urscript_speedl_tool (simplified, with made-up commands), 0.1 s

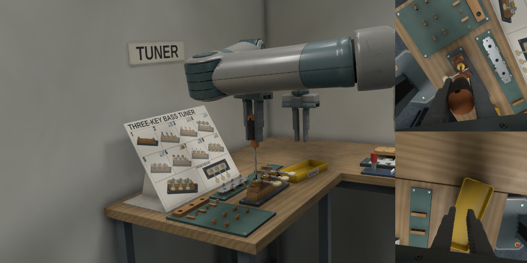R 367 348 1573, 1 100 -1, 81 -1 -59, 22. L 157 271 1285, 0 100 0, -54 0 84, 33. Base. Camera 475, -1 19 98, 100 6 0

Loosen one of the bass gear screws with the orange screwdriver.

right: speedl(in_tool([0.000, 0.000, 0.000, 0.00, 0.00, 0.00]), a=5)
right: rq_move(211)
left: speedl(in_tool([-0.005, 0.005, 0.001, 0.00, 0.02, 2.13]), a=5)
left: rq_move(209)
set_base([0.000, 0.000, 0.00])
